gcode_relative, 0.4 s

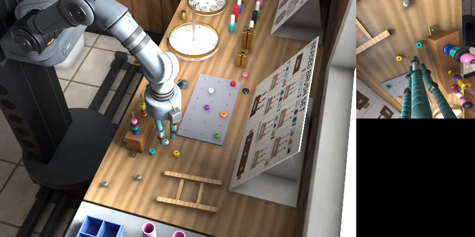R 552 -215 40, 0 0 -100, -94 -34 0, 25. Base. Camera 838 -956 1122, -19 59 -78, 96 29 -2

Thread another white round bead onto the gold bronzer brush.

G91 G1 X-0.9 Y-0.5 Z-9.9
